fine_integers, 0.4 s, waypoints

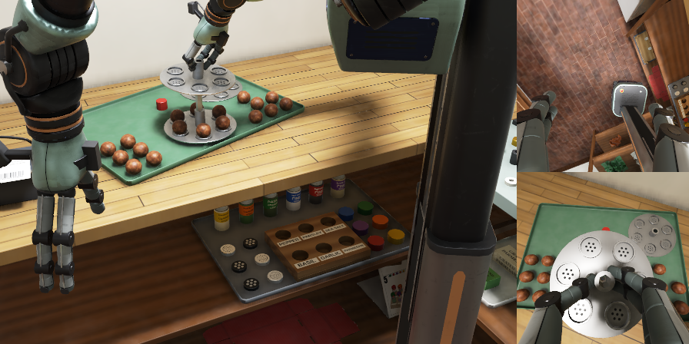R 425 -461 1045, 39 -31 -87, -58 -81 4, 15, tips 0 -16 144, 12 14 146, -12 17 146. L 418 366 1153, 0 0 -100, 0 -100 0, 126, tips 0 75 145, 12 -74 147, -12 -74 147. Base. Camera 143 951 1620, 8 -85 -52, -100 -9 -1
42470,-46145,104484,27325,-8631,7085,1454,0,-1598,14421,1152,1399,14579,-1152,1733,14607,41819,36577,115300,31406,-3,-23,12610,0,7515,14544,1151,-7409,14653,-1151,-7409,14652,0,0,0

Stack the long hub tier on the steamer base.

42621,-46141,103524,27801,-7634,6473,0,0,76,13672,1152,209,14088,-1152,124,14001,41872,36579,115276,31405,-4,-13,12610,0,7515,14544,1152,-7410,14652,-1151,-7409,14652,0,-3,3
